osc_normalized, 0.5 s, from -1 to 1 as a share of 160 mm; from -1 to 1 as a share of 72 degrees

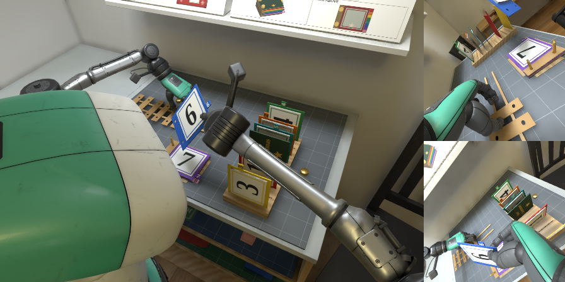R 411 190 237, -10 92 -38, 81 -15 -56, 0, tips 15 39 124, 17 54 126, 6 45 63, -10 43 56, -22 42 51. L 476 460 46, 0 0 -100, -43 91 0, 34, tips 14 -22 124, 23 -71 125, 6 -71 126, -10 -41 66, -22 -39 60. Base. Camera 142 -237 667, 38 59 -71, 81 -59 -6

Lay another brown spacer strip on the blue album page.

[-0.113, 0.124, -0.157, 0.087, 0.211, -0.161, 1.00, 0.000, 0.000, 0.000, 0.000, 0.000, 0.000, 0.000, 0.000, 0.000, 0.000, 0.000, 0.000, 0.000, 0.000, 0.000, 0.003, 0.000, -0.146, 0.000, 0.000, 0.000, 0.49, 0.004, -0.035, -0.001, 0.000, 0.031, 0.000, 0.000, 0.037, -0.006, 0.000, 0.000, 0.000, 0.000, 0.000, 0.000, 0.000, 0.000, 0.000]
